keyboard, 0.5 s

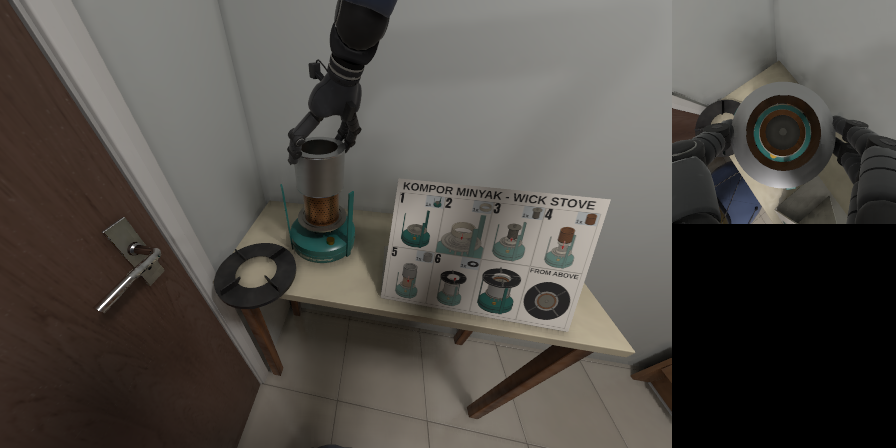R -39 226 546, -29 89 35, 78 1 62, 118, tips 0 -72 177, 15 69 178, -15 69 178. Base. Head 8 40. Camera 536, 0 65 76, 100 0 0

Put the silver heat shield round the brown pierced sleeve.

> f74 x15
